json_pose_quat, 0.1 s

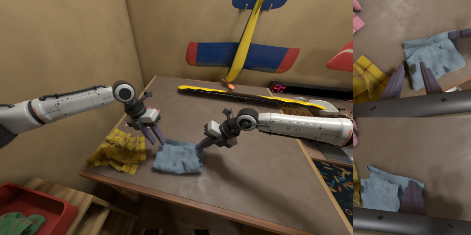R 451 -106 797, 11 49 -87, -19 -85 -50, 0. L 447 84 852, -10 -33 -94, -27 -90 34, 40. Base. Head 0 45. Camera 151 0 1300, 71 0 -71, 0 -100 0
{"right": {"position": [0.451, -0.106, 0.797], "rotation": [0.256, -0.960, 0.106, -0.029], "gripper": 0.000}, "left": {"position": [0.447, 0.084, 0.852], "rotation": [0.171, 0.974, -0.144, -0.026], "gripper": 0.040}, "base": [0.000, 0.000, 0.000], "head": [0.002, 0.786]}

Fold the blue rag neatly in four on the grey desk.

{"left": {"position": [0.446, 0.083, 0.846]}, "head": [0.005, 0.785]}
